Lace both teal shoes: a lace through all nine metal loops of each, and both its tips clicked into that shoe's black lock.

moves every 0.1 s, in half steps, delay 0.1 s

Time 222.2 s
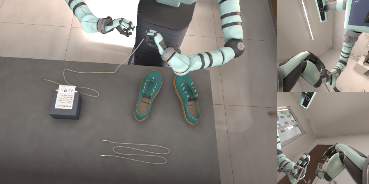C567 R508683396588528461529404496007t515525591i515553592m505537562e429688474 L521693399421535550517591463000t515468590i516457592m505463556e624706395

R526494504476472498500 L523478508493516531500
R528496501476474498500 L521478508493514531500
R531498499476474498500 L521480508493514531500
R531500497476474498500 L519482509493514527500
R531500495476474496500 L511486506495508515500
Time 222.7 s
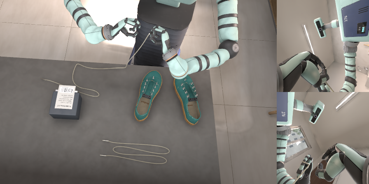C567 R515682397595519477525406522007t515525591i515553592m505537562e435692463 L526688401421517559487589457000t515468590i516457592m505463556e620709396

R531500495476474496500 Lt500498499i500502498
R531500497478476498500 L502496502500502500500
R529498497480478499500 Lm500500501
R518496499488486500500
hold
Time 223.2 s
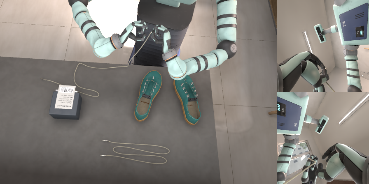C567 R523683396599513498513413548007t515525591i515553592m505537562e447695448 L528686401422513562479587456000t515468590i516456592m505463556e618709396

hold
hold
hold
L502498502
hold
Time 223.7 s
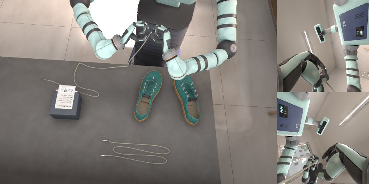C567 R523683396599514499513413548007t515525591i515553592m505537562e447695448 L527686402422513562480587456000t515468590i516456592m505463556e618709396

R502498502 L501498504
hold
hold
hold
R510500510497506495500
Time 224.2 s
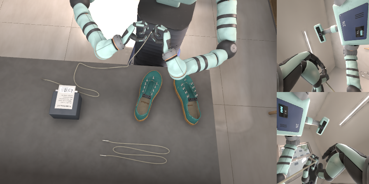C567 R523683396599514499513413548007t515525591i515553592m505537562e447695448 L527687402422513562480587456000t515468590i516456592m505463556e618709396

R520504516493512493500
R522502514495512493500
R521500508t500503500i500497500
R513498504500502500500t500505500i500495500
R506498503502502502500i500495500
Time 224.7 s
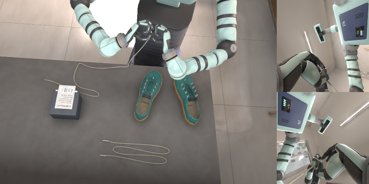C567 R528684398599509491513414550005t515526591i515552592m505537562e446699450 L527686402422513562480587456000t515468590i516456592m505463556e618709396

Rt500503500i501495500
R500498502500502502500t500502500i501495500
Rt500503499i501495499
R502496502t500504500i500495499
Rt500504500i500499500
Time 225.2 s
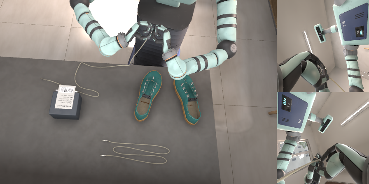C567 R528684397599511490515414549000t515531591i516544592m505536562e446698450 L527687402422513562480587456000t515468590i516456592m505463556e618709396

Rt500502498i500497498
Rt501504497i501495497m500500498
Rm500500497
hold
Rt501505497i501495497m500500497
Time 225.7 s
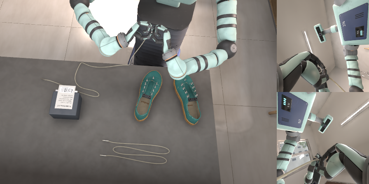C567 R528684397599511490515414549000t515532591i516544592m505537560e446698450 L527687402422513562480587456000t515468590i516456592m505463556e618709396

Ri501494497
Rt501506497m500500497
Rt501507497i502493496 Lt500499500
Rt500506498i501495497m500500497 L500498502500500502500i500501500
Rt501503498i501497498 L500498502501502504500t500501500i500499500
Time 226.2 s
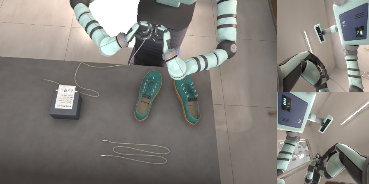C567 R528684397599511490515414549000t515532591i516543592m505537556e446698450 L527687402422513562479587456000t515468590i516456592m505463556e618709396

Rm500501499
Rm500500501 L504496503t500503500i500498500
Rt500503499 L513494494t500503500i500497500
Rm500500502 L523494486t500505500i499493500
L527494482i499493500m500500502
